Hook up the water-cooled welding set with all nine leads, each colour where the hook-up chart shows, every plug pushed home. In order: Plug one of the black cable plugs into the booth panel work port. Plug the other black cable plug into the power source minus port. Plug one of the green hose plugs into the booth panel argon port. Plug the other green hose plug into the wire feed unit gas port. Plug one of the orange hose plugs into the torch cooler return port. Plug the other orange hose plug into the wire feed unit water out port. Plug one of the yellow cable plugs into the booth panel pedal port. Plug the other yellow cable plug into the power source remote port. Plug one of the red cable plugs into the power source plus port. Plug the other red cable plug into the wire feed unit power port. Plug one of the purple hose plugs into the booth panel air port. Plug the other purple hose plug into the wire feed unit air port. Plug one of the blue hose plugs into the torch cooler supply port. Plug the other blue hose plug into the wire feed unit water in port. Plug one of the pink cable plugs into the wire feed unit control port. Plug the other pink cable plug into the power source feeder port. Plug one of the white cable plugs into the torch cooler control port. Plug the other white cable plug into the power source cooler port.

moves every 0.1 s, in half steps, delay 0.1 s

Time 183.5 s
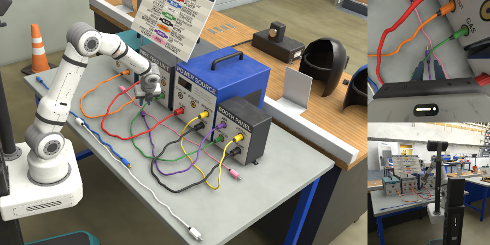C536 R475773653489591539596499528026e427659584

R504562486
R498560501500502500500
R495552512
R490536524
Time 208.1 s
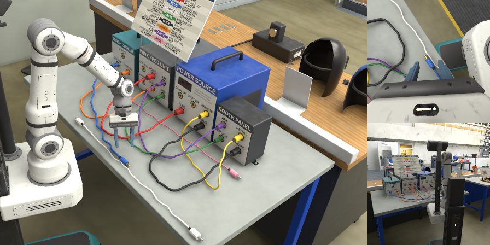C536 R461768574509592462403498474039e401648561

R498536501497470511500
R496540501495468512500
R498540501495468510500
R498542501497472509500
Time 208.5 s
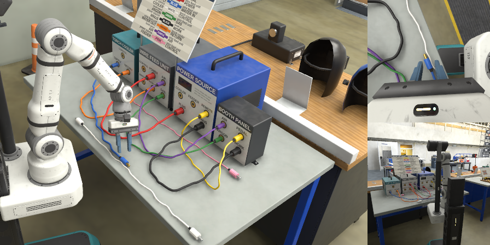C536 R461776575510592461411491456030e407649565

R498544501496476507500
R500546500497484505500
R498544501498492501500
R499536498
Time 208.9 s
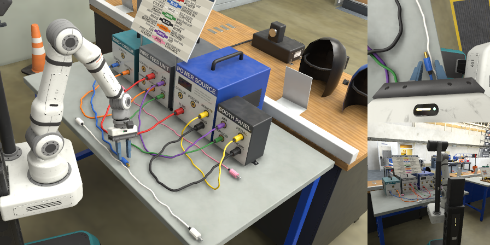C536 R460786575511591460417487446030e415651571

R500524500
R506510505
R511502509
R520504519502500499500
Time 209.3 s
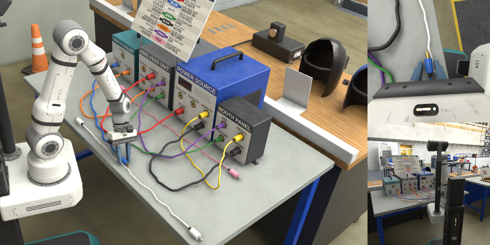C536 R461788575512591460417487446030e418653573

R526504524503498497500
R523504520508498491500
R517506514509500487500
R508506506509500489500
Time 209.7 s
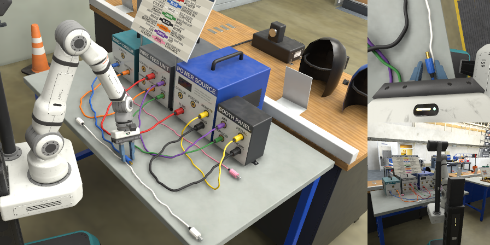C536 R465788578516592463417492445032e418653573

R506508505506500492500
R505508503
R505508503503500497500
hold
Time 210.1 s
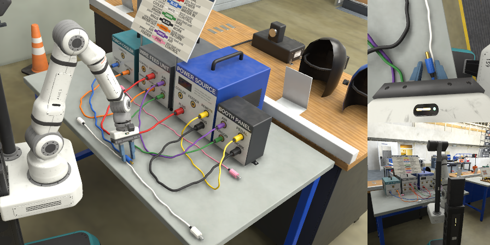C536 R465788578518592465417495445032e417652573

hold
hold
R502500501
R502494499
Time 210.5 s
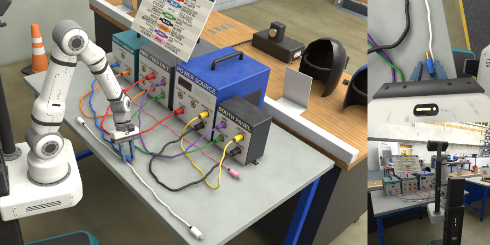C536 R465787579518592465417496445031e417652572

R499494498
R500496500
R506498507499498498500
R513500515500496500500
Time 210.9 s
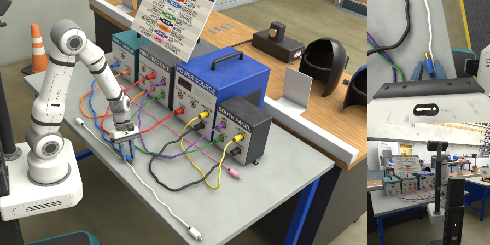C536 R465787579519592466417497445030e416652572

R518500520500494500500
R521500521500492500500
R517500516501492498500
R509502508501494498500
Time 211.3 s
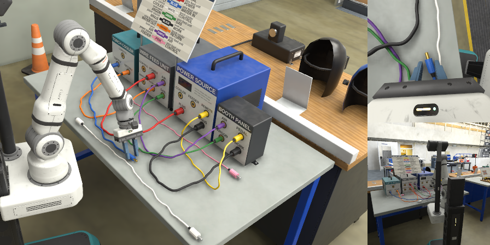C536 R469787583521592467420497441031e418653574

R502506501501496498500
R501512502
R500510500502500499500
hold
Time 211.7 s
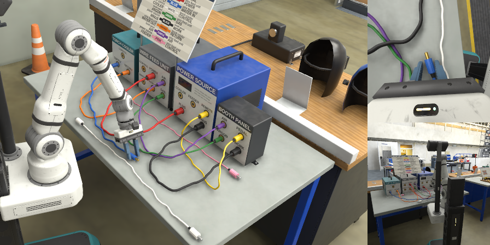C536 R469788583523592468421499439031e419653574

hold
hold
R499502498500500500470
hold
hold
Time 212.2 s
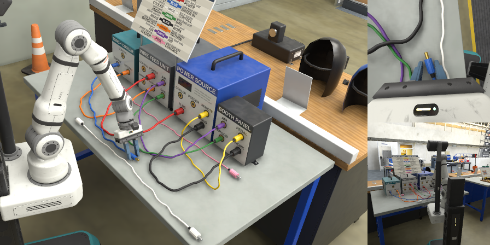C536 R469788583524592469421500439020e419653574

hold
hold
hold
R499496498
R498482499
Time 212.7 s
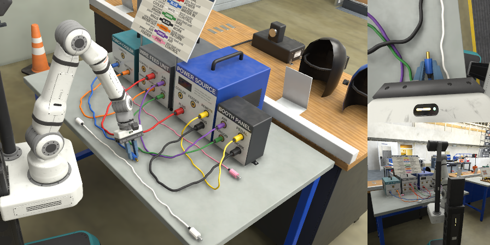C536 R469788583523592469421499439019e418653574

R498458501
R499434502
R502422514500496500500
R508426533500490500500
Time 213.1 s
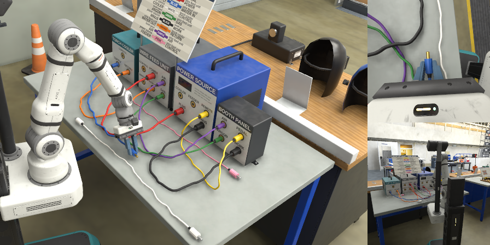C536 R469779583523592469421499439019e409650567

R517438562500480500500
R523452589498472501500
R526464607500466500500
R528468613501462502500
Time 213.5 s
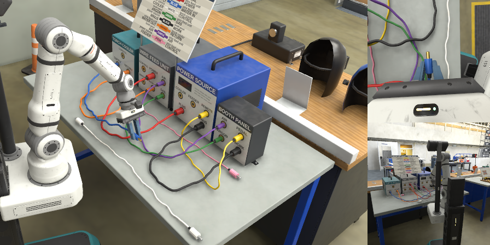C536 R472767597528592472431499428019e406649569

R528468613502462501500
R524468614502462499500
R514472617502462499500
R502472616502462499500
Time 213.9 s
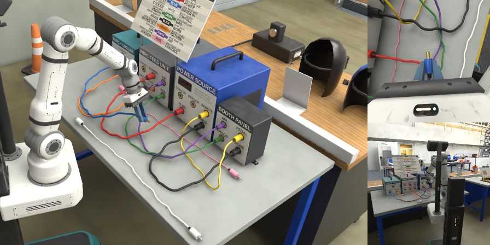C536 R478760623535592482456499410019e409651576

R489472616502462499500
R481474617502462499500
R477476618500462500500
R477476618501462502500
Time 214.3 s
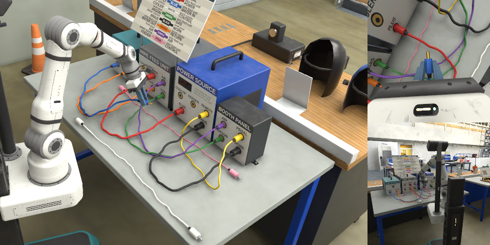C536 R474754647539592492481499402019e409653584

R475474618502462501500
R475474616502462501500
R475474616502462499500
R475476616502462499500
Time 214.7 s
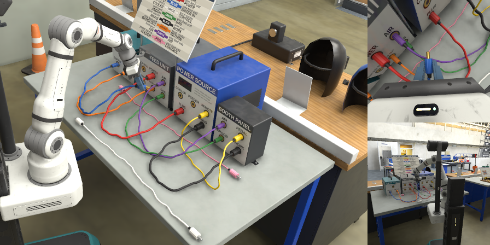C536 R470750668539592501505499400019e409657593

R475474616502462499500
R473474617501462502500
R472484609501462502500
R472504594502462501500
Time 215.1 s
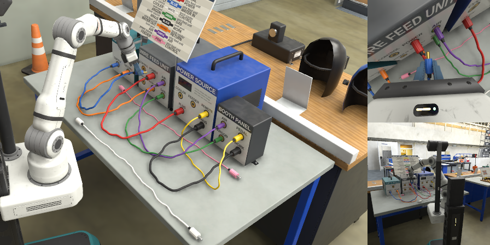C536 R465745692537592512531499405019e410663604

R468534568502462499500
R465566538502462499500
R467590516500466500500
R476596505502472501500
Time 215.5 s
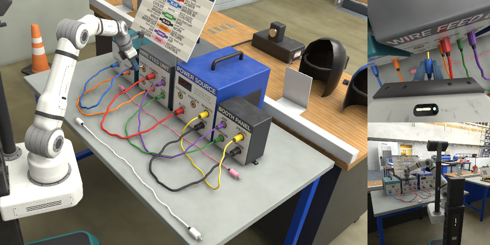C536 R457756704532592522557500418019e410667610

R489590505501480502500
R503578510500488500500
R510558512
R511540509
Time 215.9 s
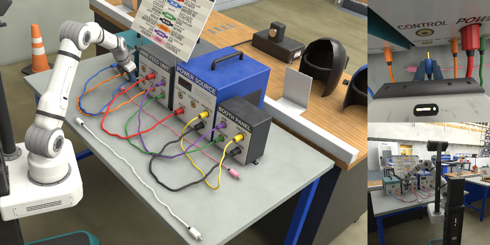C536 R457772706530592526566500424019e412671615

R507520504
R502506501
hold
hold
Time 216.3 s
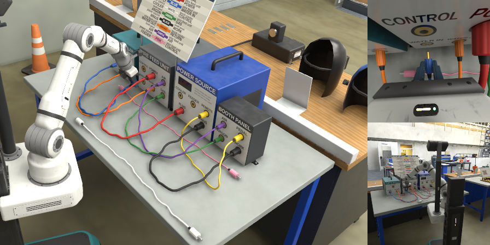C536 R458775707530592526565500424019e413673617

R500500500
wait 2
R504498505501500502500
R509496510501498504500
R512498513
R515498514
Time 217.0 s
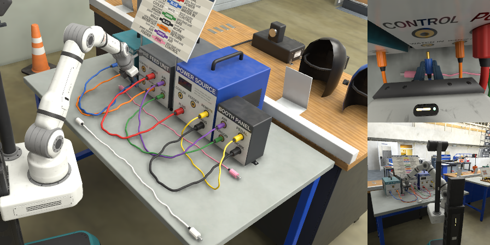C536 R460775709528592526566501425019e414674617

R515498514
R517498514
R511500507
hold
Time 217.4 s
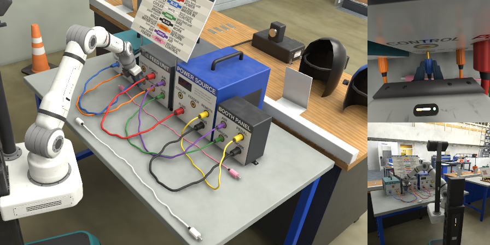C536 R462775710528593526566501425019e416676619

hold
hold
R512498513
R524500524500500500500
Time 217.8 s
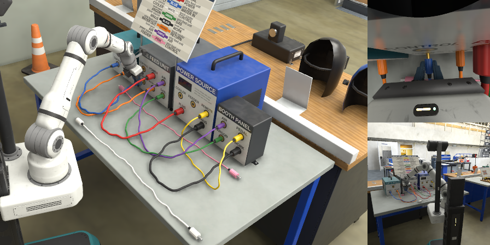C536 R463775711528593526566501425019e416677620

R529500527
R523500522
R523500522
R521500521
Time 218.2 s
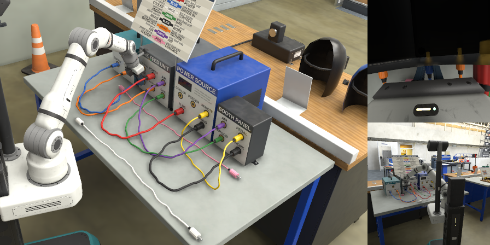C536 R465775713526594524566500425019e418680622

R506500507
R496500499
R495500497
R495498497
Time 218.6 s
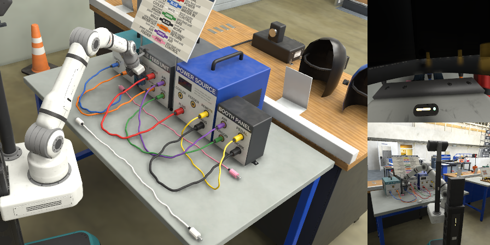C536 R465775713528592526566501425019e418678621

hold
hold
R495498497500500500519
hold
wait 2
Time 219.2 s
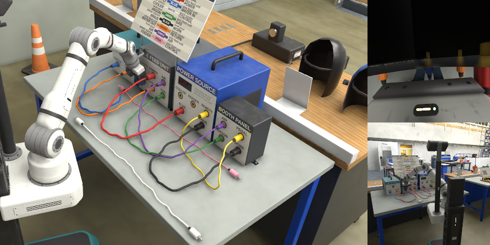C536 R465775713528592526566501425027e417678621

hold
hold
R498492499
R494482495
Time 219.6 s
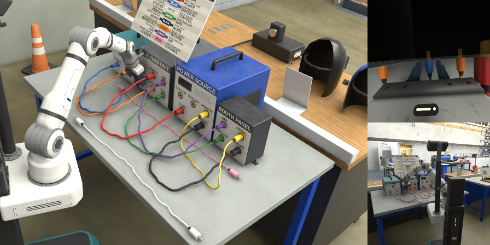C536 R465775713528592526566501425038e417678620

R489462491
R483444486500498500500
R479440487500492500500
R478454490500482500500
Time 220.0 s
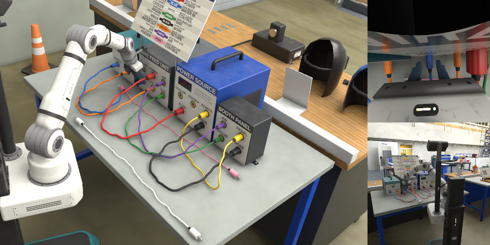C536 R462766711528592526567501425038e414673616

R479474498500472500500
R480492504500466500500
R479502506500462500500
R479506506500460500500
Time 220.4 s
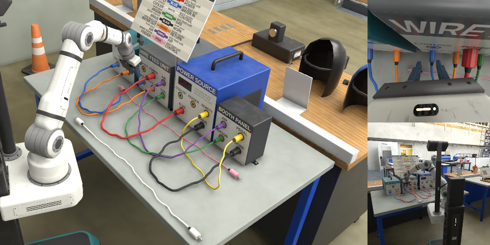C536 R457762711521592532582501443038e413670613

R479504506502458499500
R479504506500458500500
R477504507500460500500
R477506507500460500500
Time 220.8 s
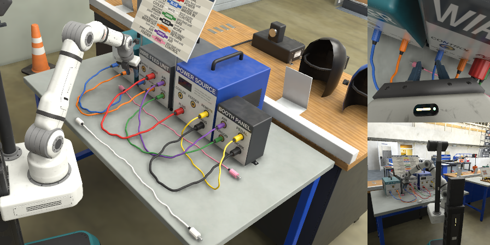C536 R453763712513592537594501466038e414670612

R476506505502460499500
R478504504502460499500
R479504506500460500500
R479504506501458502500
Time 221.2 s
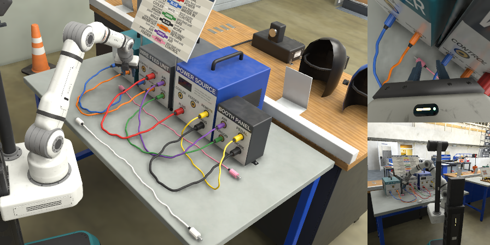C536 R449764713503592540600500493038e415670612

R478506504501458502500
R478504503502460499500
R478504503502462499500
R478504504500462500500
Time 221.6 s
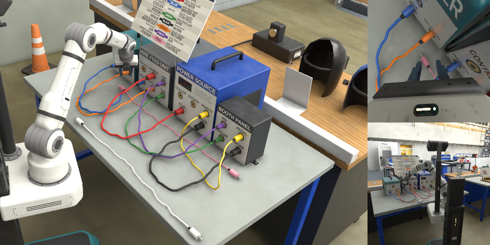C536 R444765714490591539597500525038e416672614

R484504503500468500500
R488502502500478500500
R492500500500486500500
hold
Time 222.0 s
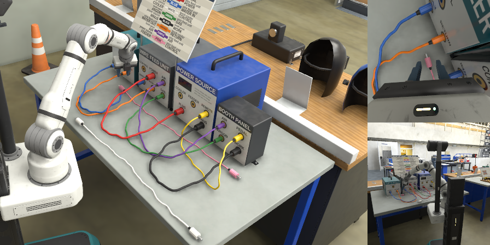C536 R441766715484592537591500541038e417673615

hold
hold
R500512500501508502506
R500526500501516502500
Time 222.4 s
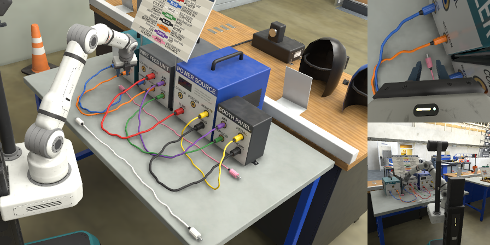C536 R441766715484591537591500541040e417673616

R501544502500520500500
R499554502499518498500
R498562501500512500500
R500562500
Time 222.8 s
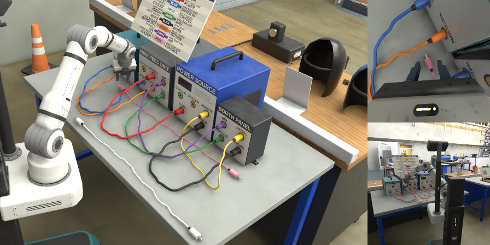C536 R441777715488592538595500530044e417676618

R502556499
R501548502
R500534500
R500522500
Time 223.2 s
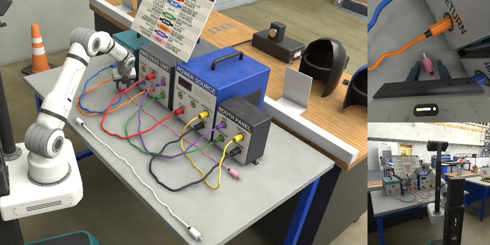C536 R441786715488591539596500529044e419680622

hold
hold
hold
R500500500500500500460
R500500500500500500460
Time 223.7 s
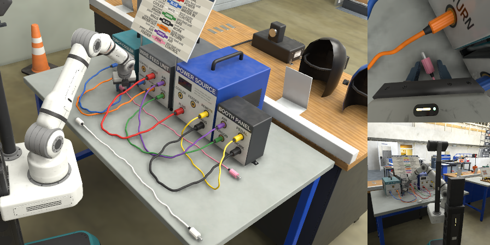C536 R441788715488591539596500529044e419680622

R498500501500500500460
R498500501500500500466
hold
hold
